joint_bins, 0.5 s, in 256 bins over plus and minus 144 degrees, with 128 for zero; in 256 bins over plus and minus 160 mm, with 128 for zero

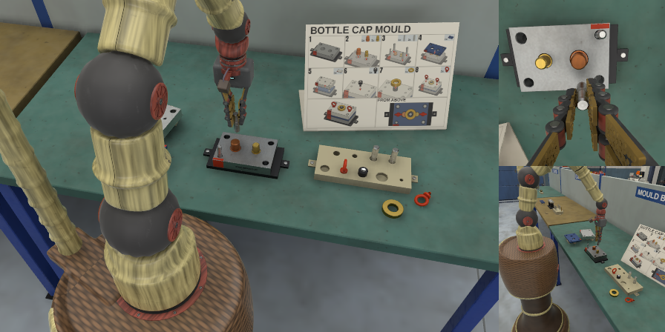R joints -21 11 31 101 0 37 -3, 506 180 979, 0 0 -100, -40 92 -1, 13. Torso joints 273. Base. Camera -203 -402 1807, 53 40 -75, 59 -81 -2

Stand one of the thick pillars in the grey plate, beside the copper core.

126 129 128 128 128 126 130 0 128 128 128 128
